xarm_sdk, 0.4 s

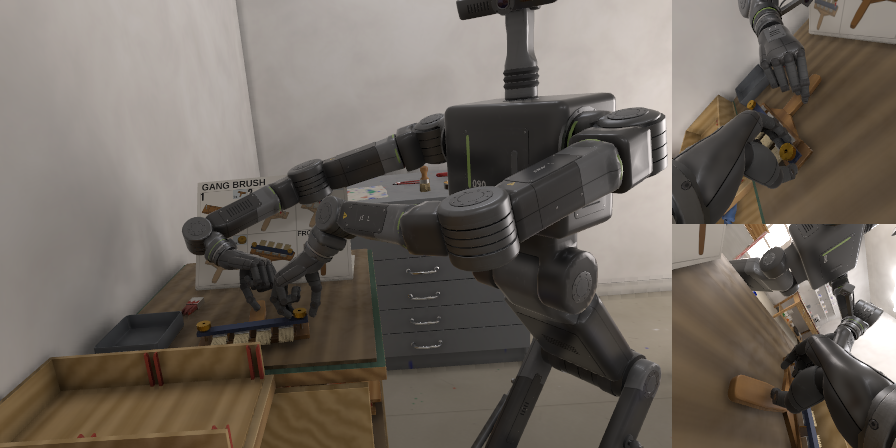R 464 -311 45, 1 47 -88, -72 61 32, 20, tips 14 23 124, 15 71 125, 6 43 74, -10 40 66, -22 39 60. L 440 -184 60, 0 0 -100, -72 70 0, 33, tips 15 -23 125, 24 -71 126, 7 -71 125, -10 -40 63, -22 -41 57. Base. Camera 822 660 473, -48 -84 -25, -85 52 -10
right.set_servo_cartesian([464.2, -311.1, 45.4, 160.1, 20.1, -137.3])
right.set_gripper_position(174)
right.move_thumb(14.4, 22.6, 124.0)
right.move_index(15.1, 71.3, 125.4)
right.move_middle(6.3, 43.1, 74.0)
right.move_ring(-9.8, 40.5, 65.6)
right.move_little(-21.6, 38.8, 59.5)
left.set_servo_cartesian([440.1, -184.2, 59.6, -180.0, 0.1, -134.3])
left.set_gripper_position(293)
left.move_thumb(14.6, -23.0, 124.5)
left.move_index(24.3, -71.2, 126.0)
left.move_middle(6.5, -71.1, 125.3)
left.move_ring(-9.6, -40.3, 63.1)
left.move_little(-22.3, -40.6, 57.0)
base.move(0.0, 0.0, 0.0)

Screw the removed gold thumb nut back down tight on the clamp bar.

right.set_servo_cartesian([463.8, -311.7, 39.4, 159.9, 19.6, -137.5])
right.set_gripper_position(302)
right.move_thumb(18.4, 8.3, 125.3)
right.move_index(15.0, 71.4, 125.3)
right.move_middle(6.3, 43.3, 74.2)
right.move_ring(-9.9, 40.5, 65.7)
right.move_little(-21.4, 38.8, 59.5)
left.set_servo_cartesian([441.1, -185.8, 59.2, -180.2, 0.4, -88.2])
left.set_gripper_position(297)
left.move_thumb(14.3, -22.9, 124.5)
left.move_index(24.3, -71.2, 125.9)
left.move_middle(6.5, -71.0, 125.3)
left.move_ring(-9.7, -40.5, 65.7)
left.move_little(-21.3, -39.5, 59.5)
